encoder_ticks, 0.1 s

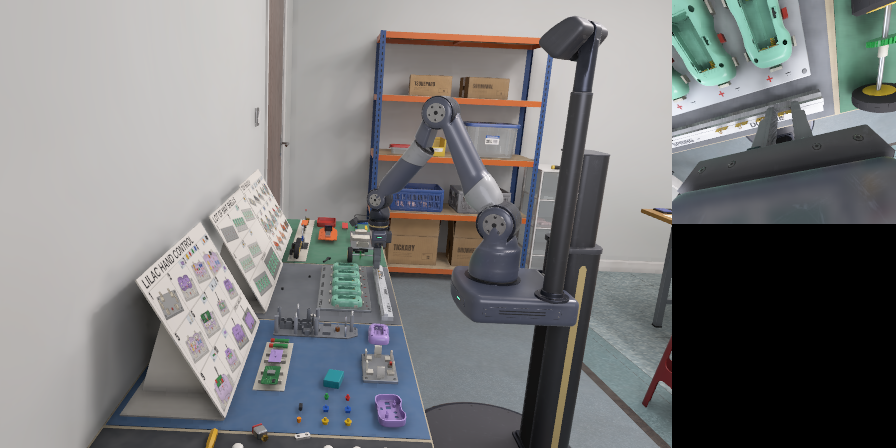R joints 29 39 104 0 38 -29, 397 -184 29, -1 1 -100, 0 -100 -1, 22. Torso joints 469. Base. Camera 542 1524 582, 0 -97 -24, -100 -1 4
2376,2488,3229,2051,2481,1719,22,469,0,0,2048

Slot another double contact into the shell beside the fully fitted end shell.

2376,2489,3229,2051,2480,1719,20,469,0,0,2048
